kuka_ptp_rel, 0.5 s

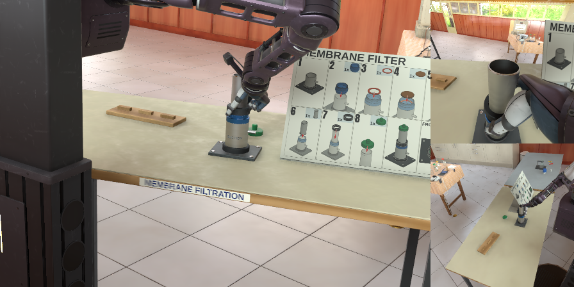R joints 81 60 -122 113 3 -25 132, 472 -146 917, 6 57 -82, 99 -11 0, 68, tips 12 -1 104, 20 79 105, 5 80 105, -8 33 52, -18 32 47. Torso joints 742. Base. Camera -883 -878 1342, 82 48 -32, 52 -85 5

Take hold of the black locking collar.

PTP_REL {A1 2.06, A2 -18.21, A3 -2.82, A4 -40.83, A5 -17.01, A6 69.45, A7 -11.46}
GRIP(67.9)
SET_ring({ring_x 0.0, ring_y -0.2, ring_z 1.2})
SET_little({little_x 0.2, little_y -0.1, little_z 1.1})
